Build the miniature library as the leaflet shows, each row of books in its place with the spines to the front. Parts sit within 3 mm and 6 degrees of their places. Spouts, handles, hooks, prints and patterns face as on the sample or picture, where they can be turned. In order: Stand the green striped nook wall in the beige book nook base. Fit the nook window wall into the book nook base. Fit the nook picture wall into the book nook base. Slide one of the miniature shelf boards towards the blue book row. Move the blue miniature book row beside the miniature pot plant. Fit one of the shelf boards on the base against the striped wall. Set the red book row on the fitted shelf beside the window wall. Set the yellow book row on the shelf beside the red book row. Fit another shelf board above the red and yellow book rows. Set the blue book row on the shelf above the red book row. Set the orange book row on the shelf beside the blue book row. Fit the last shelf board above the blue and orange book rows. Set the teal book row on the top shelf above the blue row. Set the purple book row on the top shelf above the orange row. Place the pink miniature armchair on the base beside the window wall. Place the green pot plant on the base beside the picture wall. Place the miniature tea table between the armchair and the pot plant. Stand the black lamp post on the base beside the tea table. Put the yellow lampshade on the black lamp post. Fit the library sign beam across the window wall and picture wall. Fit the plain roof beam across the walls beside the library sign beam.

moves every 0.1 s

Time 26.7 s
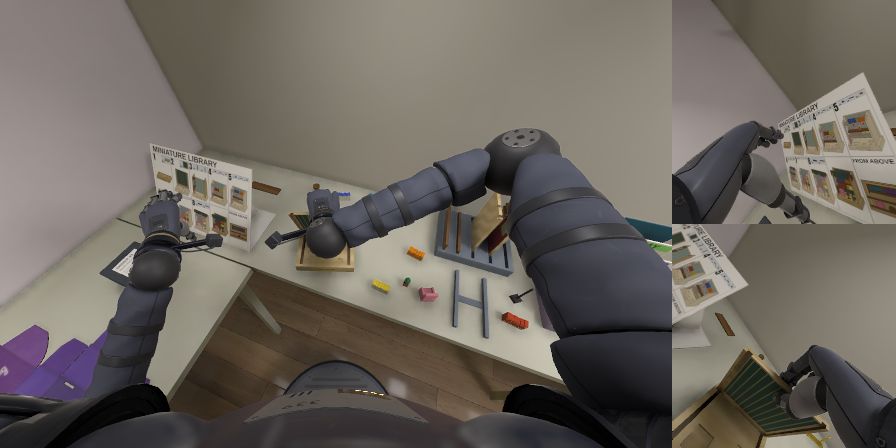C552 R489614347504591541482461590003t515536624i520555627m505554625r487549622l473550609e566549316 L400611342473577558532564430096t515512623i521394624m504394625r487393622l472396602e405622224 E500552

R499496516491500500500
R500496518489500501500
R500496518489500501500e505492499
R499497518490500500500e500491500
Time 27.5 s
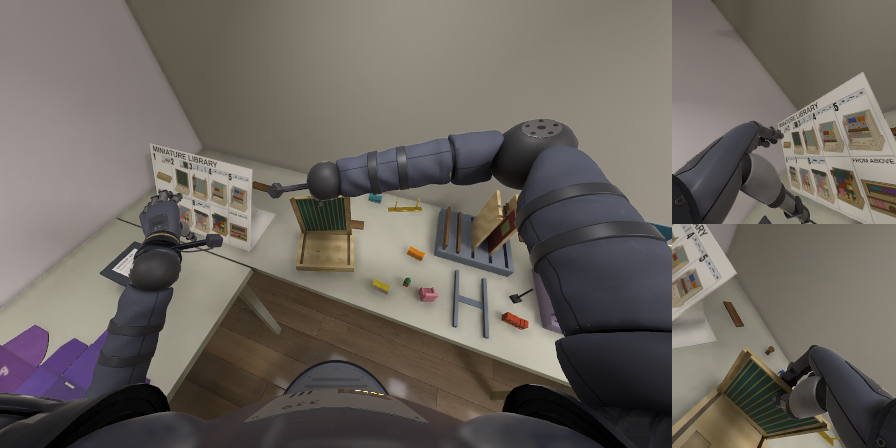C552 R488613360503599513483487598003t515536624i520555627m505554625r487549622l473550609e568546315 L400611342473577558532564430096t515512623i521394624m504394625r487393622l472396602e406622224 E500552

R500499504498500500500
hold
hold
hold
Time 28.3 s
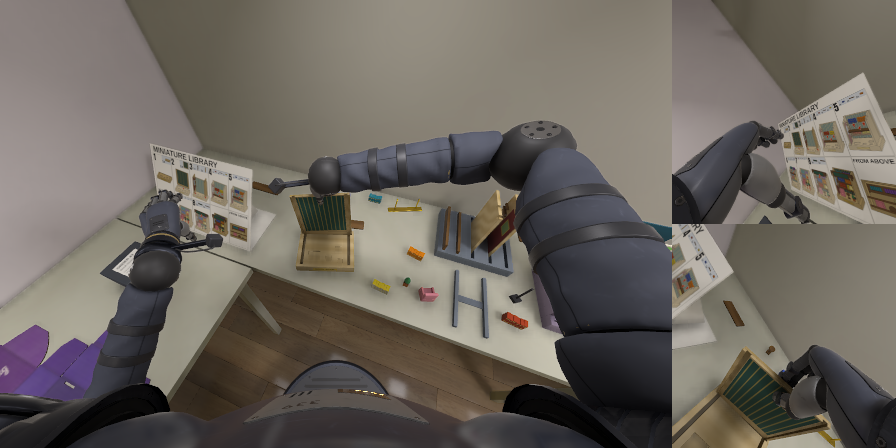C552 R488614362502599512483489598002t516537624i522555627m504553624r488549621l473550609e568546316 L400611342473577558532564431096t515512623i521394624m504394625r487393622l472396602e406622224 E500552

R506511500500500502500m500493497
R508512500500500504500i496472486r501493496
R508514499499500504500
R508516499499500503500e508506499
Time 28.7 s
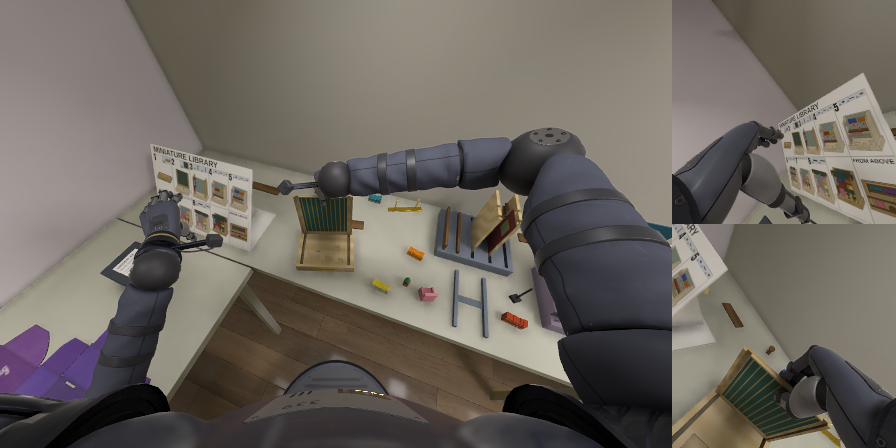C552 R491616363497599513483487598002t516538624i522556627m503553625r488550621l472549609e572548316 L400611342473577558532564431096t515512623i521394624m504394625r487393622l472396602e405622224 E500552

R505519500499500502500e504507499
R503521500t506542476m501489494r500496498
R501523500l501498499
R501523500
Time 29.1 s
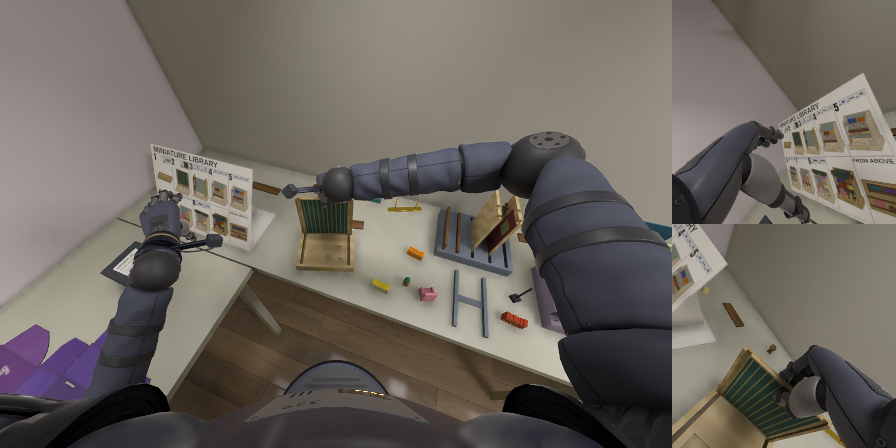C552 R491619363495599513483486598001t516538624i522556627m502553624r488550621l473549609e573550315 L400611342473577558532564431096t515512623i521394624m504394625r487393622l472396602e405622224 E500552

hold
hold
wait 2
R501511499t504538479i497473487m503491495
R501507499t504535482i497475489m503492496
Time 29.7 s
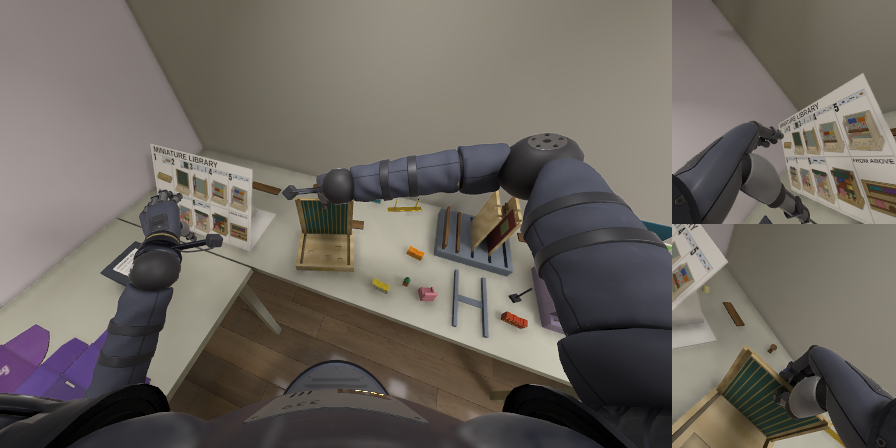C552 R491619363495599513483486598001t516538624i522556627m502553624r487550621l472549609e573550316 L400611342473576558532564431096t515512623i521394624m504394625r487393622l472396602e405622225 E500552

R501505500t503533483i497476489m502492496r501497499
R501503500t502525489i499482493m500494497l500499500
R501502500t500509497i499494498m500498499r500499500
Rt499500500i499501500m500501500r500501500l500501500
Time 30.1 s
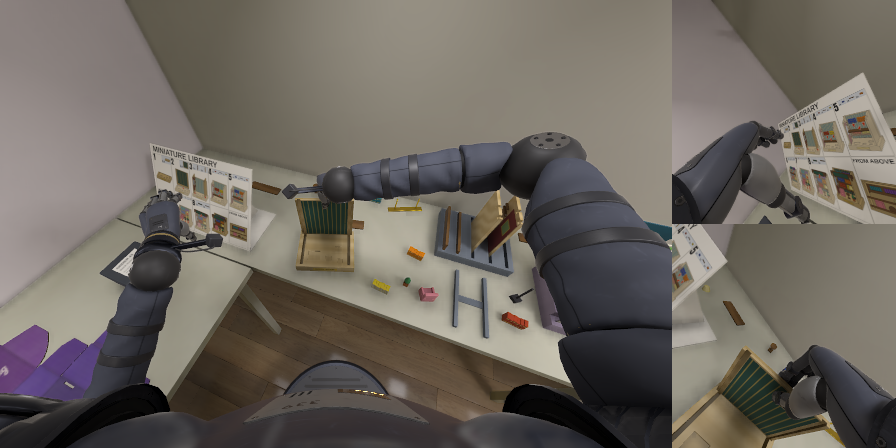C552 R492619362495599512484488598004t517536624i522556627m504554625r488551622l472549609e574550315 L400611342473577558532564430096t515512623i521394624m504394625r487393622l472396602e405622224 E500552

R500502499t499499500i499502500m500502500r500502500l499502500
R500500499t500498500i499503500m500503500r500504500l500503500
R500492500t500497499i499504499m500504499r500504500l499505500
R500481500t499489499i500515499m500511500r500513500l500518500
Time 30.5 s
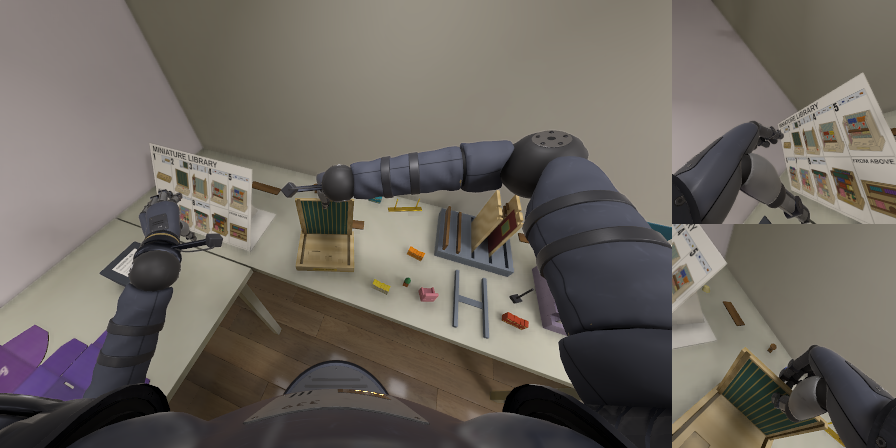C552 R492617362496599512484488598011t516533624i521560627m504558624r488555622l472553609e574549314 L400611342473577558532564430096t515512623i521394624m504394625r487393622l472396602e405622224 E500552

R501473500t499493500i500509499e502481499
R500471499i500504499r500509500l501511500
R500478499i500498499l501504500
R500488500
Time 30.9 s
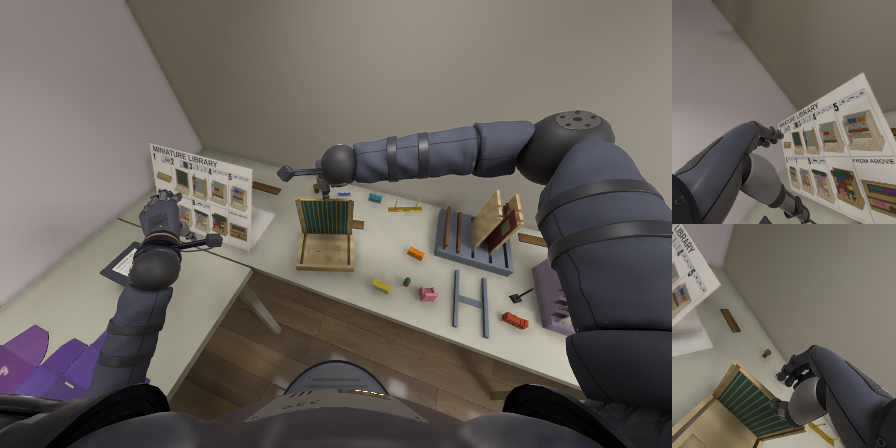C552 R492606362496599512484488598025t515527624i521567625m504567625r488566622l473568609e575542314 L400611342473577558532564430096t515512623i521394624m504394625r487393622l472396602e405622224 E500552

R500495501i500499500r500501500
hold
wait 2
Rt504502500i500504501
Rt527515497i501523501m500513504r499505501l499501500
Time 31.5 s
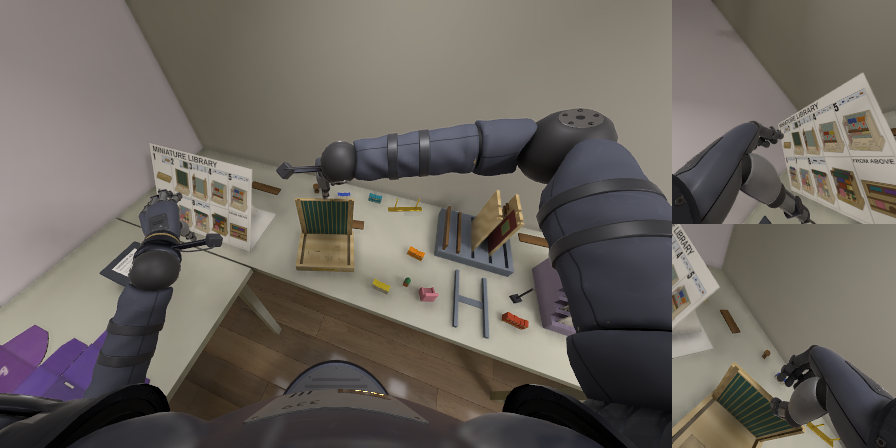C552 R492605362496599512484488598025t516527624i521568626m504567625r488567622l473569609e575541314 L400611342473577558532564430096t515512623i521394624m504394625r487393622l472396602e405622224 E500552

Rt546533485i503549492m500538504r498527502l496511499
Rt545550469i505560479m500566491r496555493l492525496
Rt520557458i504545477m500565478r496565478l490541485
Rt496546463i502524484r498544478l491538481
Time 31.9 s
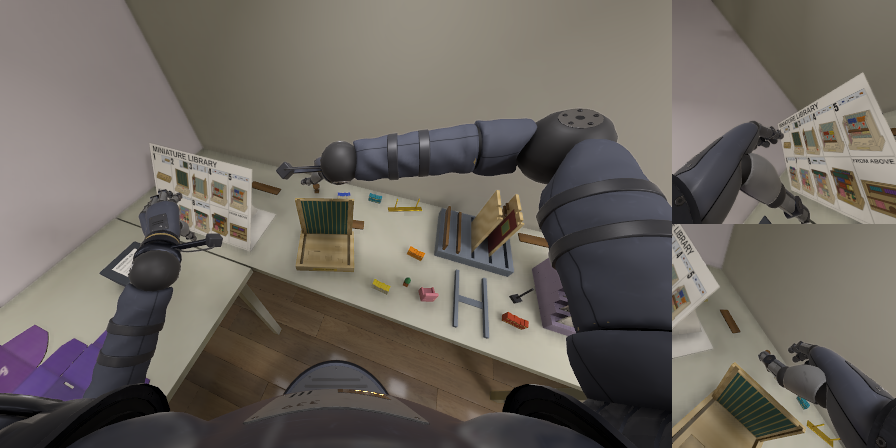C552 R492605362496599512484488598040t568567603i525624614m504621625r484609621l467587607e575541314 L400611342473577558532564430096t515512623i521394624m504394625r487393622l472396602e405622224 E500552

Rt490524480i501510492r499519486l496524484
Rt493506496i499500501m501503497l499509493
Rt498492507i494478517m500478513r500492506l500501499
Rt493479513i490445526m500432515r502452519l502482511
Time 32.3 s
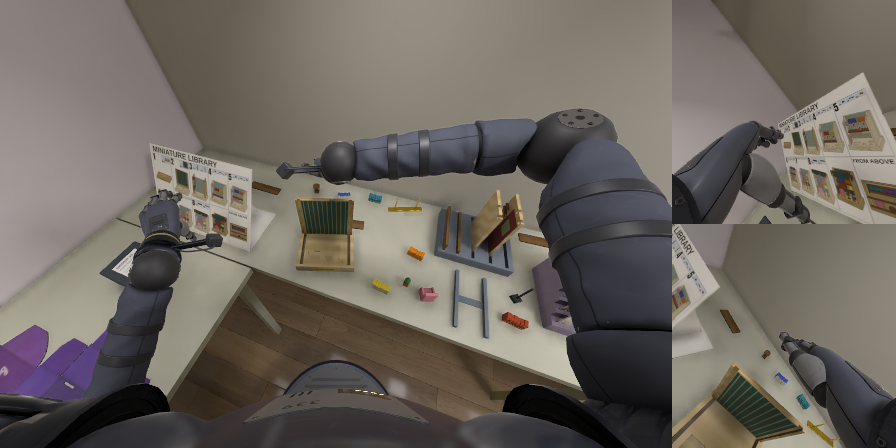C552 R492605362496599512484488598024t560599578i524633608m504642612r483638604l461619590e575541314 L400611342473577558532564430096t515512623i521394624m504394625r487393622l472396602e405622224 E500552

Rt482466511i493424519m501405482r506412498l510440509
Rt470459501i498435505m502426454r507416460l516425480
Rt470464492i500463497m502467455r504452451l512446460
Rt482478495i501486497l509480466
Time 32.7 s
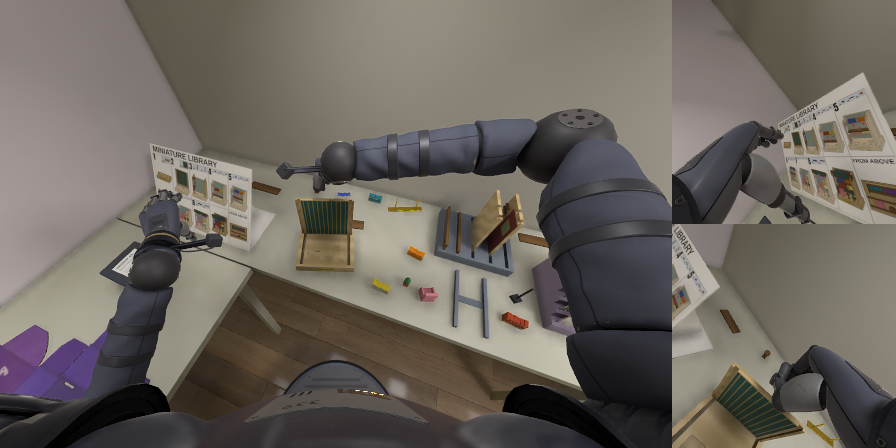C552 R492605362496599512484488598000t532555585i517553626m506545581r490541579l475541577e575542314 L400611342473577558532564430096t515512623i521394624m504394625r487393622l472396602e405622224 E500552

Rt492491496i500496499m500499493l503498486
Rt495498497i500497499r500500494l501500494
R500500500500498500500t497499498
R501500500500494500500t498498499l500500497
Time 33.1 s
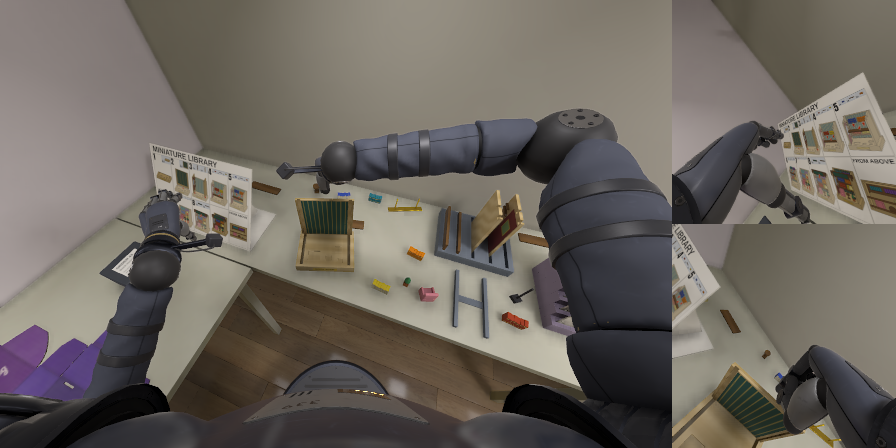C552 R492605362496599512483488598000t523545582i517549625m506544575r490540568l478539561e575542314 L400611342473577558532564430096t515512623i521394624m504394625r487393622l472396602e405622224 E500552

R501501500501490501500t499499498
R501501500502486501500
R501501499502482501500
R501501500502481501500e515497495
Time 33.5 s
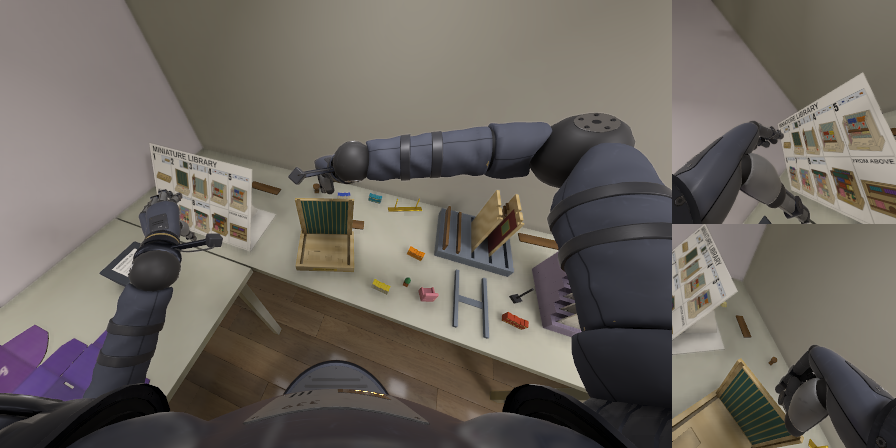C552 R492606362492599513463485592000t521544580i517548625m506544575r490540567l478538559e581542312 L400611342473577558532564430096t515512623i521394624m504394625r487393622l472396602e405622224 E500552

R501501500501481501500
R500500500501481501500
R500500501502481501500
R501501501502480501500
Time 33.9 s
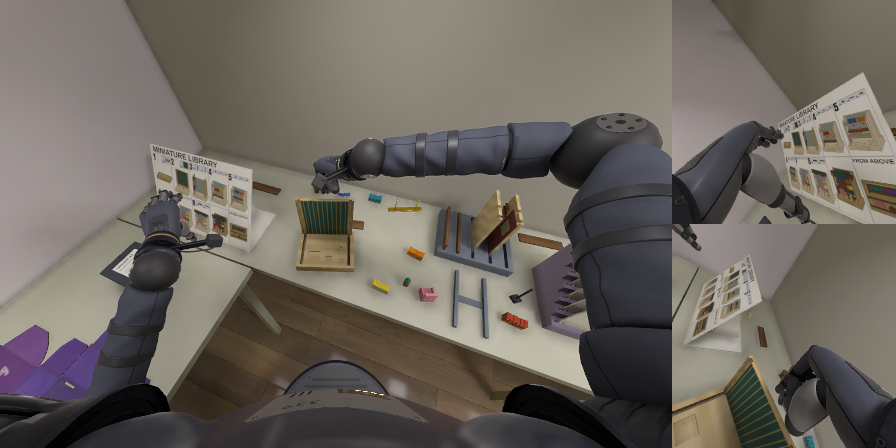C552 R492606362488599512442483580000t521544580i517548625m506544575r490540567l478538559e586541311 L400611342473577558532564430096t515512623i521394624m504394625r487393622l472396602e406622224 E500552

R502502500501480501500
R501501500501481501500
R500500501502481501500
R500501501502481501500
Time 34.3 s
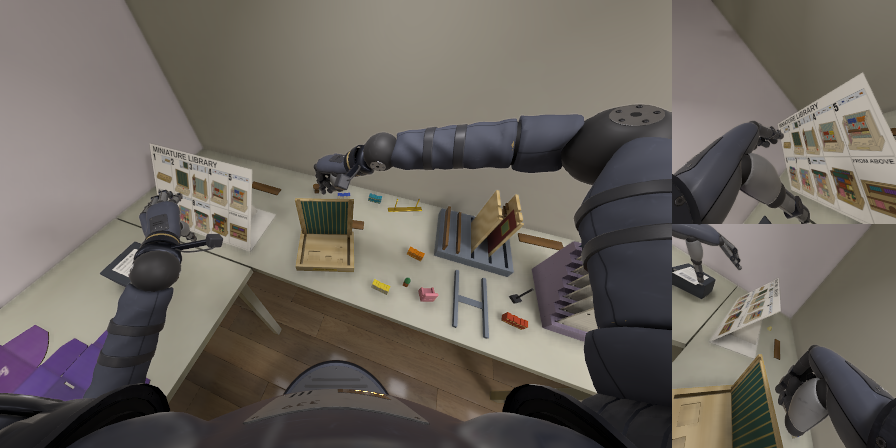C552 R492607362483598510420480557000t521544580i517548625m506544575r490540567l478538559e587538310 L400611342473577558532564430096t515512623i521394624m504394625r487393622l472396602e405622224 E500552

R500501501502481501500
R501501500502481501500
R501505500502483501500
R500512499501489501500
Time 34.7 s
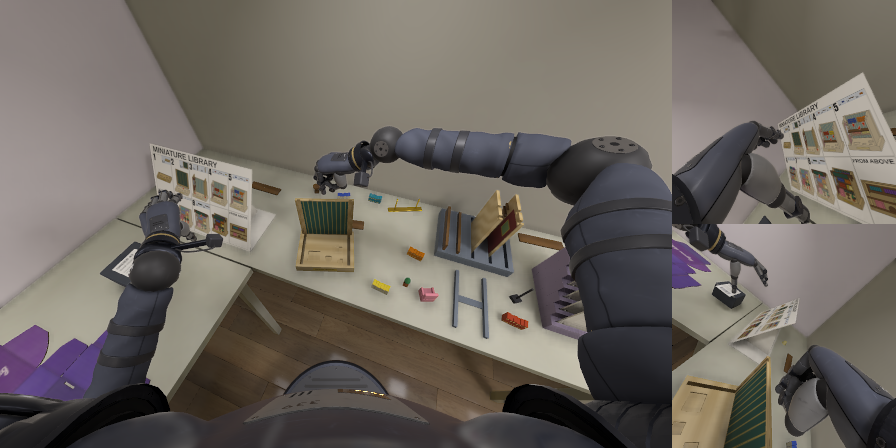C552 R492608363479598508408478533000t521544580i517548625m506544575r490540567l478538559e589550310 L400611342473577558532564430096t515512623i521394624m504394625r487393622l472396602e405622224 E500552

R500515499500494500500
R500515499
R501514500
R501516499e500506499
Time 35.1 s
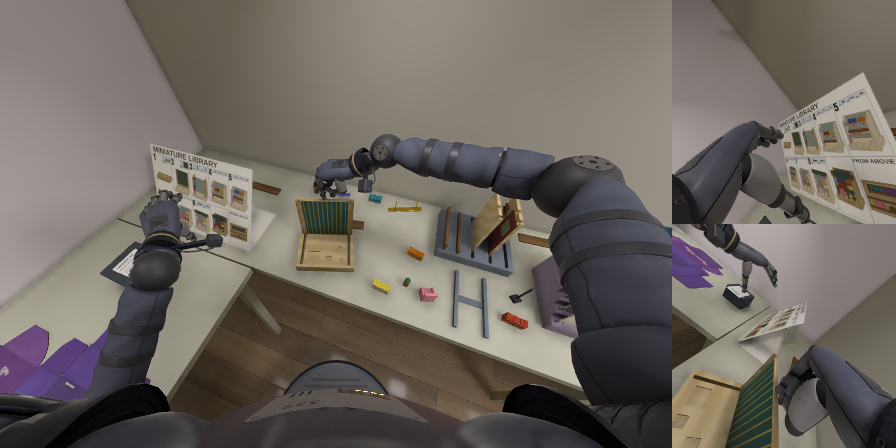C552 R492612363478597507407477528000t521544580i517547624m506544574r490540567l478538559e588556310 L400611342473577558532564431096t515512623i521394624m504394625r487393622l472396602e406622224 E500552

R502520499i500501500e497507501
R502524500e499509499
R501525500i500501501e499510499
Re499509499
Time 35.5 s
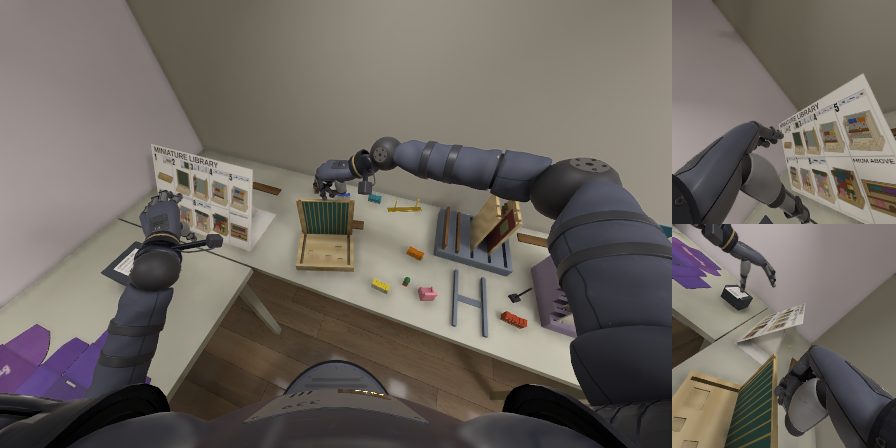C552 R491613364476597508407475528000t521544580i518543623m506544574r490540567l478538559e588557311 L400611342473576558532564431096t515512623i521394624m504394625r487393622l472396602e406622225 E500552

R503525499
Ri499504502
R504520500i499505502
R503510500i499507502
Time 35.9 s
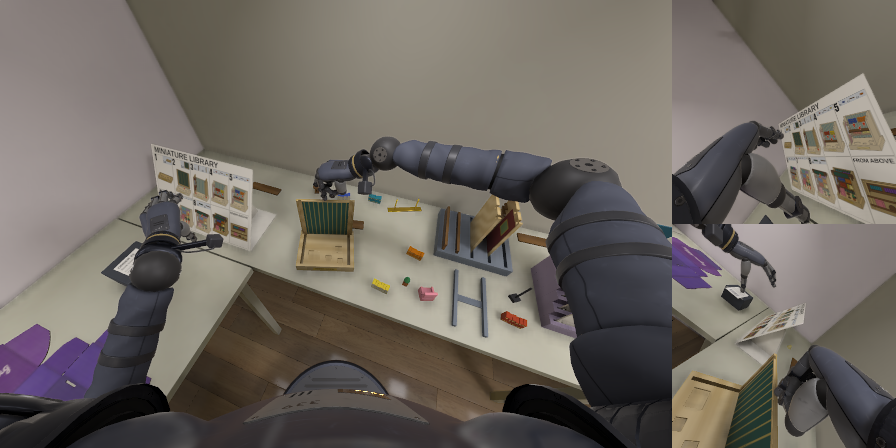C552 R492613364477597508407476528000t521544580i518544623m506544574r490540567l478538559e588557311 L400611342473576558532564431096t515512623i521394624m504394625r487393622l472396602e406622225 E500552

R502498500i499507502
R500484500e502486500
R499476500i499506502e502482500
R500480498i499503501e503487499
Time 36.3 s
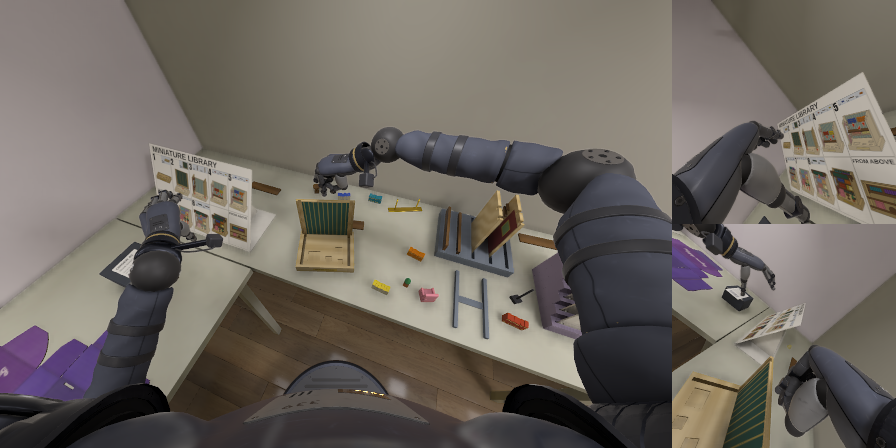C552 R492608362479597506407478528000t521544580i517548624m506544574r490540567l478538559e589552309 L400611341473577558532564430096t515512623i521394624m504394625r487393622l472396602e406622223 E500552

R501490499i500501500e502494499
Ri500498499e500498500
hold
Ri500499500
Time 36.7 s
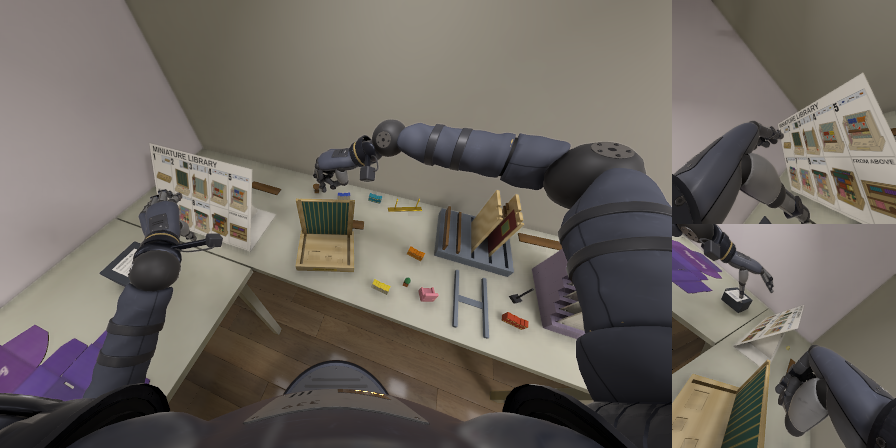C552 R492605362479598506407478528000t521544580i517548624m506544574r490540567l478538559e589550309 L400611342473577558532564430096t515512623i521394624m504394625r487393622l472396602e405622224 E500552

Ri500498500
Rt500500502i500501500
Rt499498518i499516504m500501511r500499504l500500501
Rt497481538i500537505m499509532r499501524l501497514
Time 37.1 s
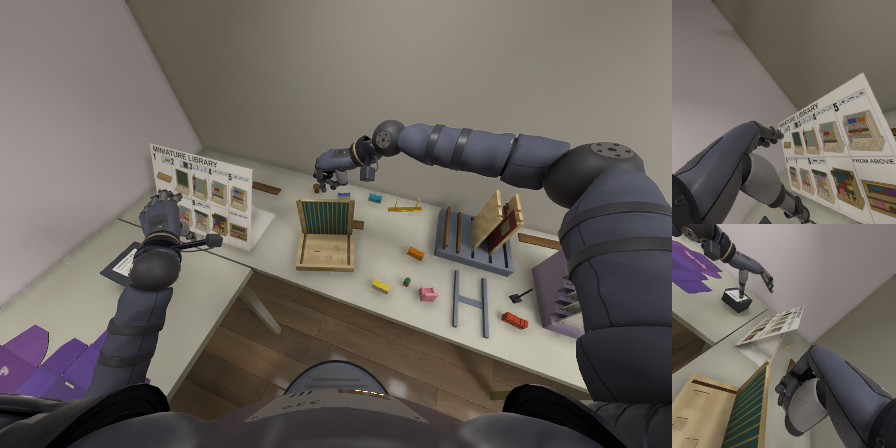C552 R492605362479598506407478528000t521544585i517551625m506543577r490539568l478538560e589550310 L400611342473577558532564430096t515512623i521394624m504394625r487393622l472396602e405622224 E500552

Rt495458540i501547501m498538546r498527550l499511539
Rt495449523i504540496m498559536r498555549l495544546
Ri504524495m499551517r498563527l493563527
Rt499482499m500525502l497549504
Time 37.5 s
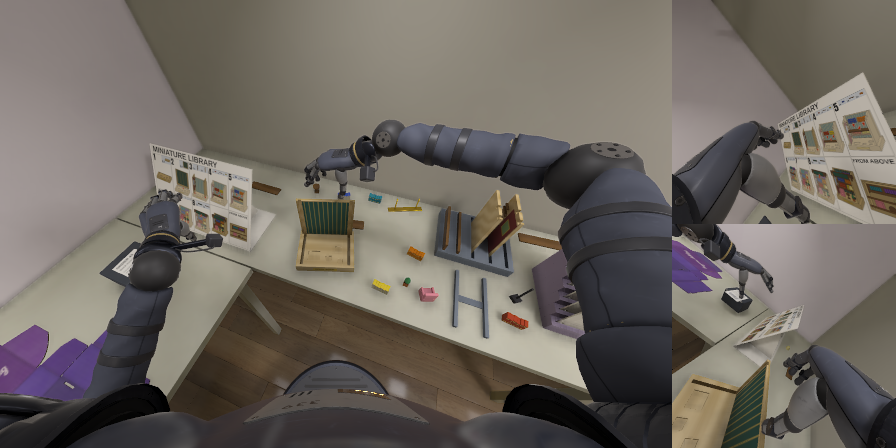C552 R492605362479598506407478528089t515495624i520600626m503597626r488588624l473577610e589550310 L400611342473577558532564430096t515512623i521394624m504394625r487393622l472396602e405622224 E500552

Rt500493498m501509499r500517498l500523495
Rr500506498l501508496
R502500499t500507501i500499500m500495500r500498499l500488504
R510499498t500515502i500491500m500487501r500489500l499494503
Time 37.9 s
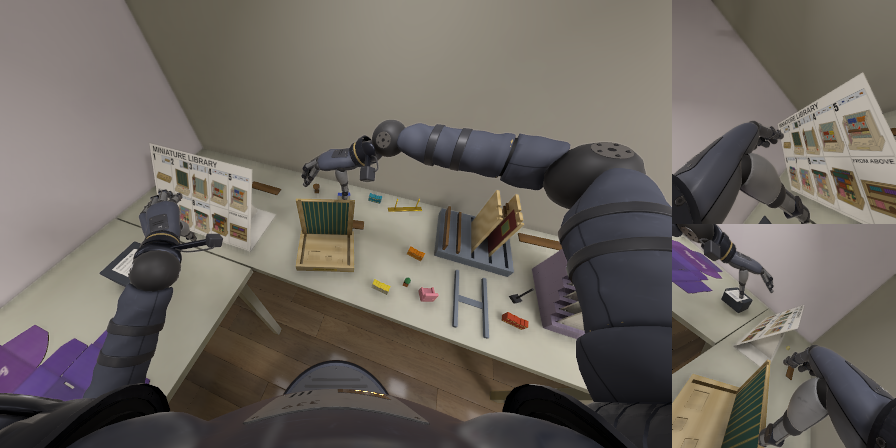C552 R492605362479598506407478528096t515490623i521600626m504604625r487605622l473597605e590550309 L400611342473577558532564430096t515512623i521394624m504394625r487393622l472396602e405622224 E500552

R522498497500499499500t500517501m500487500r500488500l500495503
R537497496500499498500t500513500i501494499m500488500r500488500l500492502
R548497495499499498500t500510500i501493499m500488500r500489500l500484502e532497482
R554497494499499498500t500511500i500490500m500488500r500488500l500488500
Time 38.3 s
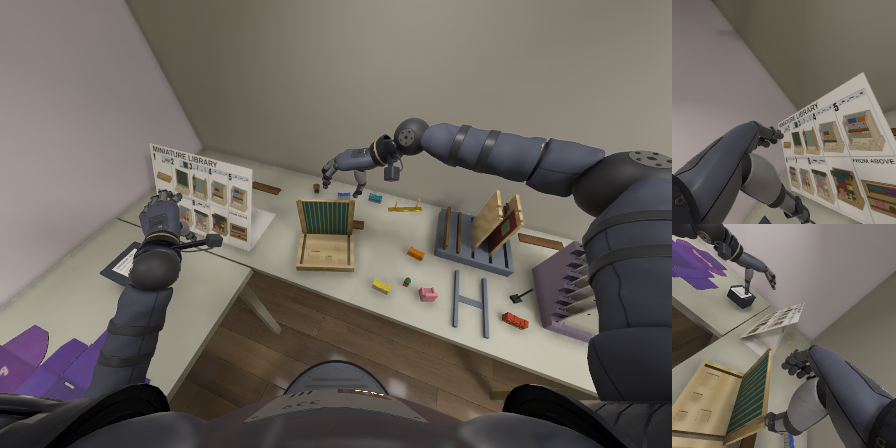C552 R507604361481598506406480527065t515508624i521590626m504587625r487589622l473584611e600550304 L400611342473577558532564430096t515512623i521394624m504394625r487393622l472396602e405622224 E500552

R556497494499499497500t500511500i500489500m500488500r500488500
R556497495499499497500t500510500i500489500m500488500r500488500l500493499
R556497496499499497500t500509500i500489500m500488500r500488500l500495500e528498475
R556498496499499497500t500509500i500488500m500495500r500490500l500494500e524497477
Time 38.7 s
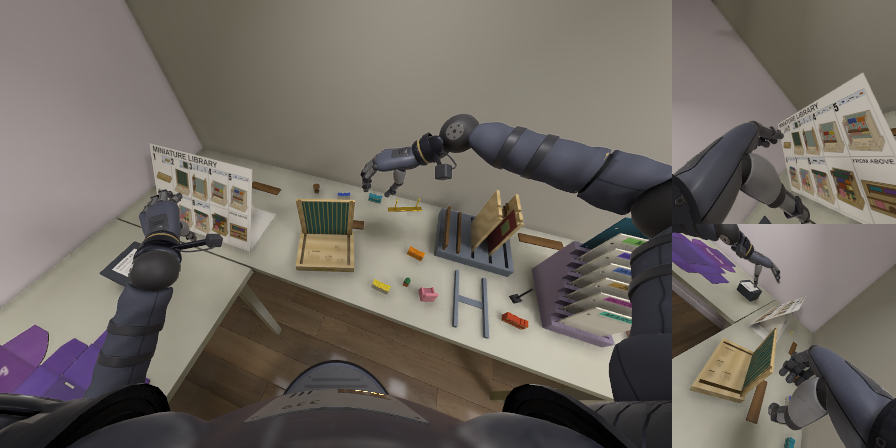C552 R531603358485599505405484526037t515521625i521575626m504571625r487573622l472573609e614551293 L400611342473577558532564430096t515512623i521394624m504394625r487393622l472396602e405622224 E500552

R556498497499499497500t500503500i500494500m500495500r500495500l500495500e521497478
R556499498498499496500t500503500i500495500r500497500
R556499499499499496500t500506499i500496499m500497500l500498500
R556501500499499497500t500502500i500498500m500499500
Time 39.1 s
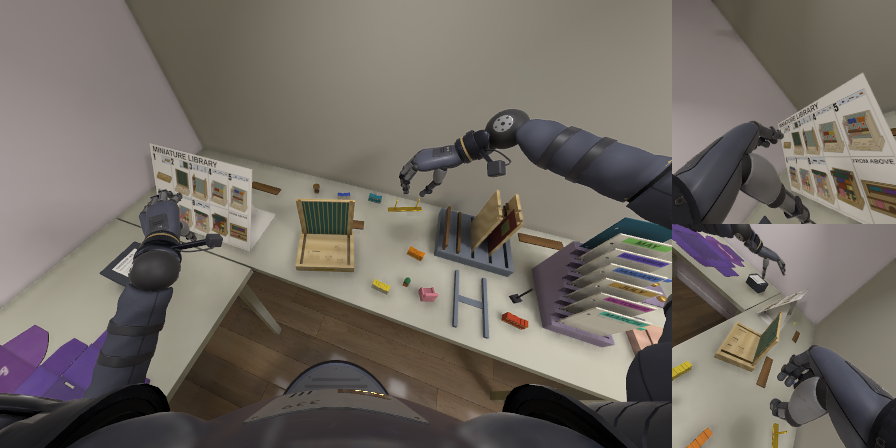C552 R556602357489599504404489525025t515527624i521567626m504567625r487567622l472569609e622550284 L400611342473577558532564430096t515512623i521394624m504394625r487393622l472396602e405622224 E500552

R556503501499499497500
R556504501499499497500e508500488
R555505501499499497500e506498491
R555505501499499496500e504498493
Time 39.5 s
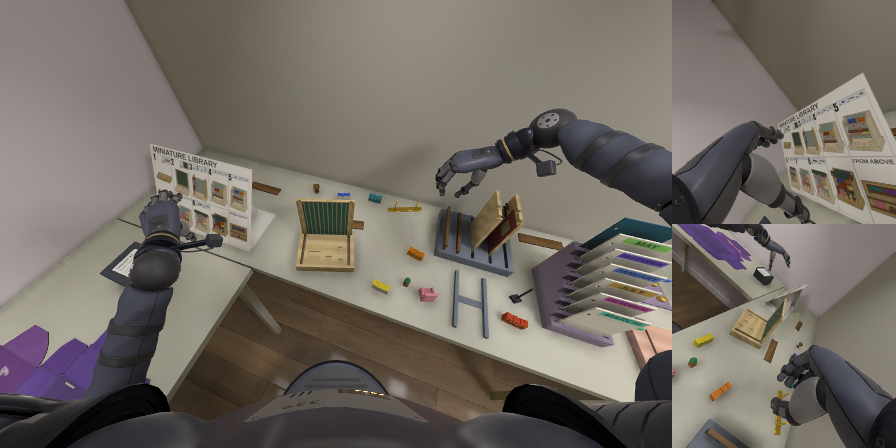C552 R580604357493600502403493524024t515528625i521567626m504566625r487567622l472569609e626551278 L400611342473577558532564430096t515512623i521394624m504394625r487393622l472396602e405622224 E500552

R555506501499499496500
R556506502499499497500
R554508502499499497500
R547507501499499497500
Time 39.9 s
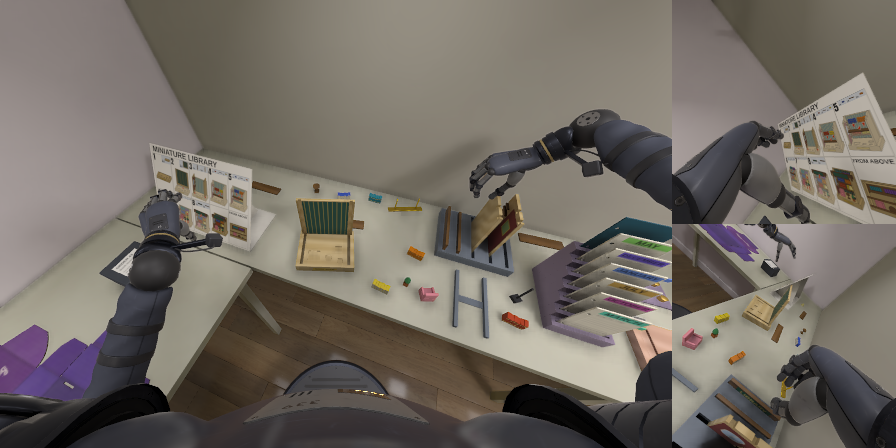C552 R604606358497600501403497522024t515528625i521567626m504566625r487567622l472569609e625552278 L400611342473577558532564430096t515512623i521394624m504394625r487393622l472396602e405622224 E500552

R538506501
R525503501500500498500
R513502501500500498500
hold
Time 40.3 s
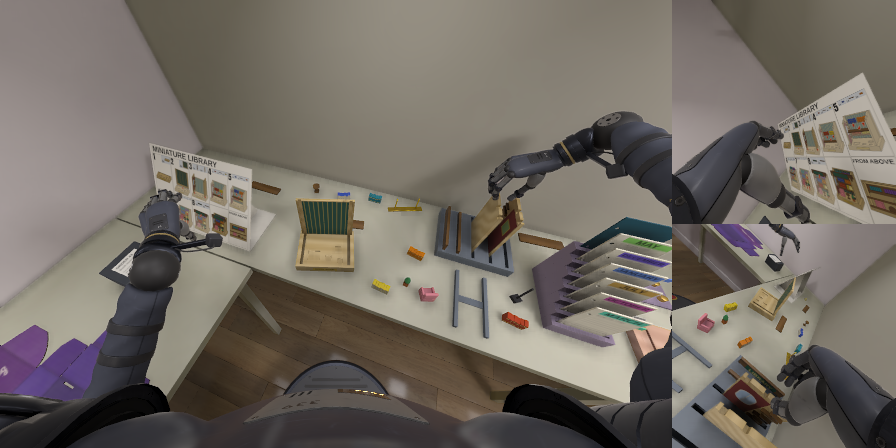C552 R616608358499600501402499522024t515528625i521567626m504566625r487567622l472569609e624553281 L400611342473577558532564430096t515512623i521394624m504394625r487393622l472396602e405622224 E500552

R501500500
Re500496499
hold
hold
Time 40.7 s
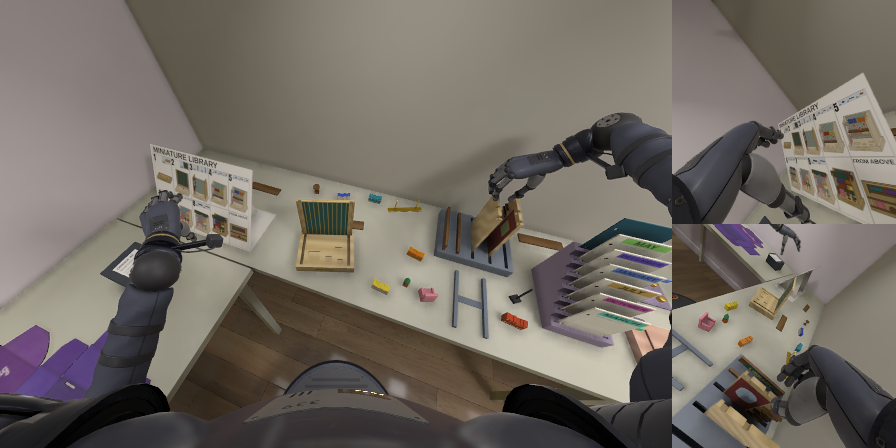C552 R617609358500600500402500522024t515528625i521567626m504566625r487567622l472569609e624553281 L400611342473577558532564430096t515512623i521394624m504394625r487393622l472396602e406622223 E500552

R500507500
R500514500
R500520500
R500521500
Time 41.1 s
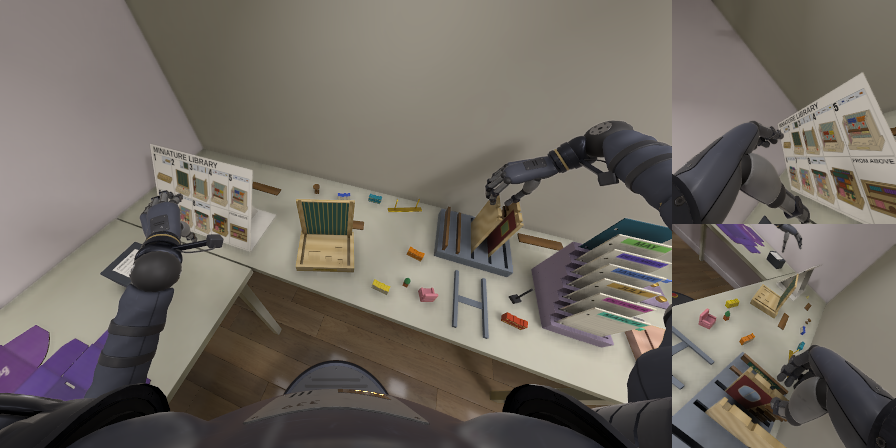C552 R617614358500600500402500522024t515528625i521567626m504566625r487567622l472569609e623555282 L400612342473577558532564430096t515512623i521394624m504394625r487393622l472396602e406622223 E500552

R500519500
R500514500
R500508500
hold
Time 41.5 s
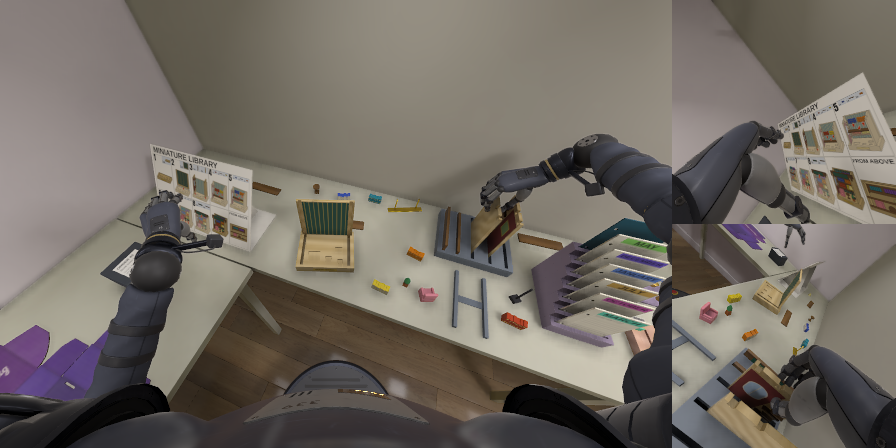C552 R617620358500600500402500522024t515528625i521567626m504566625r487567622l472569609e622558282 L400611342473577558532564430096t515512623i521394624m504394625r487393622l472396602e406622223 E500552

hold
Rt500504500i500494500m500496500r500495500l500496500
Rt500505500m500495500l500495500
Rt500505500i500493500m500495500r500494500l500495500
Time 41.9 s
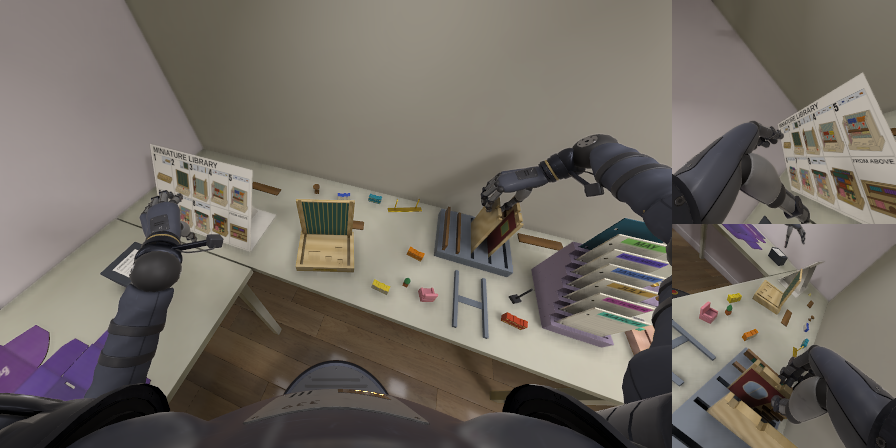C552 R617620358500600500402500522016t515531625i521562626m504562625r487563622l472565609e622558282 L400611342473577558532564430096t515512623i521394624m504394625r487393622l472396602e406622223 E500552

Rt500505500i500493500m500495500r500494500l500495500
Rt500505500i500493500m500495500r500494500l500495500
Rt500505500i500493500m500495500r500494500l500495500
Rt500500499i500497499m500495500r500494500l500495500
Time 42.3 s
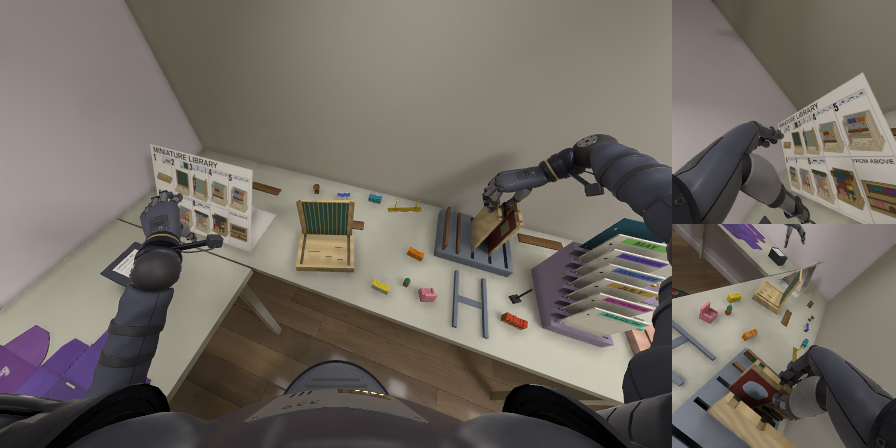C552 R617620358500600500402500522007t515534625i521556627m504556626r487555622l472559609e622558282 L400611342473577558532564430096t515512623i521394624m504394625r487393622l472396602e406622223 E500552

Rm500495500r500495500l501495500
Rt500504499i500496499m500499500r500495500l501493500
Rt501512497i499492498m500499499r500495500l500493500
Rt501519494i499488496m500498497
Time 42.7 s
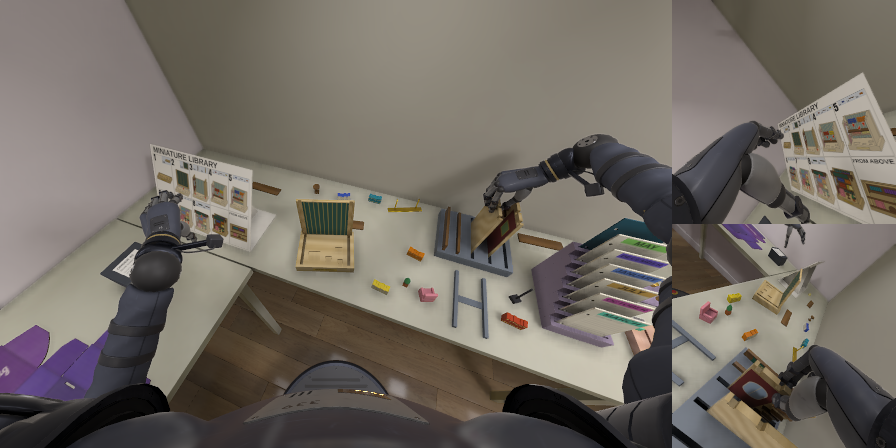C552 R617620358500600500402500522005t515534625i521554626m504554625r487550623l472551609e622558282 L400611342473577558532564430096t515512623i521394624m504394625r487393622l472396602e406622223 E500552

Rt502523491i499486494m500496497r501495498
Rt502523492
Ri498486495m500497499r501495497
Rt501522492
hold
